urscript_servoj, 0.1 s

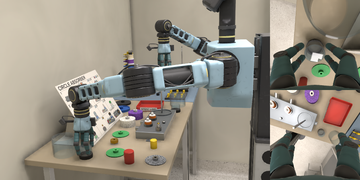R joints 84 74 -55 123 -75 115 -58, 363 -299 262, 1 0 -100, 34 -94 0, 112, tips 19 -66 131, 19 66 131, -19 66 131, -19 -66 131. L joints 90 36 -106 67 -84 75 -46, 581 251 39, 1 0 -100, 24 -97 1, 53, tips 18 34 131, 19 -35 131, -19 -35 131, -19 35 131. Torso joints 701. Base. Camera 77 1169 506, 29 -93 -23, -96 -28 -5
servoj([1.4746, 1.2994, -0.9631, 2.1429, -1.3023, 2.0064, -1.0203]) # right
rq_move(0) # right
set_thumb([0.019, -0.066, 0.131]) # right
set_index([0.019, 0.066, 0.131]) # right
set_middle([-0.019, 0.066, 0.131]) # right
set_ring([-0.019, -0.066, 0.131]) # right
servoj([1.5744, 0.6326, -1.8437, 1.1712, -1.4601, 1.3133, -0.8092]) # left
rq_move(134) # left
set_thumb([0.018, 0.034, 0.131]) # left
set_index([0.019, -0.035, 0.131]) # left
set_middle([-0.019, -0.035, 0.131]) # left
set_ring([-0.019, 0.035, 0.131]) # left
set_torso([0.701])
set_base([0.000, 0.000, 0.0000])

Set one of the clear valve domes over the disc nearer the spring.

rq_move(180) # left
set_thumb([0.018, 0.023, 0.131]) # left
set_index([0.019, -0.023, 0.131]) # left
set_middle([-0.019, -0.023, 0.131]) # left
set_ring([-0.019, 0.023, 0.131]) # left
set_base([0.000, 0.000, -0.0001])
